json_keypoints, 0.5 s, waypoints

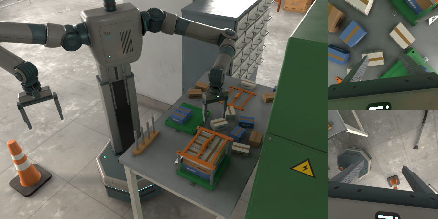R 382 -465 283, 0 0 -100, 0 -100 0, 128. L 547 359 98, 6 -2 -100, -13 -99 1, 98. Base. Camera 1507 -358 1070, -73 32 -61, 43 90 -4
{"right": {"points": [382.0, -465.2, 402.7, 381.8, -390.9, 282.9, 381.9, -538.9, 282.6]}, "left": {"points": [540.1, 360.6, 218.0, 539.3, 300.0, 98.7, 555.1, 417.4, 97.7]}, "base": [0.0, 0.0, 0.000]}

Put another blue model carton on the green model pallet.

{"right": {"points": [382.1, -465.2, 402.8, 381.9, -391.0, 282.9, 382.0, -539.0, 282.6]}, "left": {"points": [647.5, 452.6, 194.3, 674.3, 400.0, 74.2, 621.4, 506.0, 74.4]}, "base": [0.0, 0.1, 0.000]}
